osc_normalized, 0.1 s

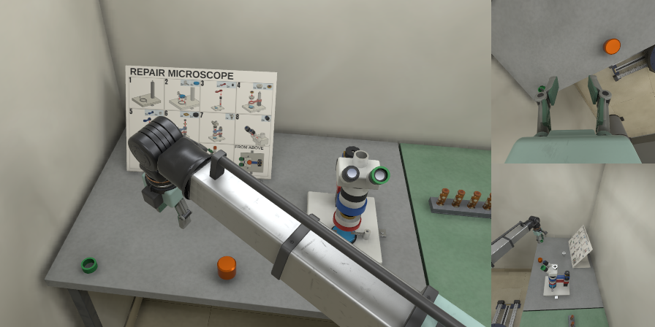R 706 -444 197, 3 -19 -98, -87 48 -12, 53. Base. Camera 486 142 891, 9 -73 -67, -99 -12 1

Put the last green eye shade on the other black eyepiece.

[0.129, 0.015, -0.073, 0.032, 0.008, -0.007, -0.10, 0.000, 0.000, 0.000]
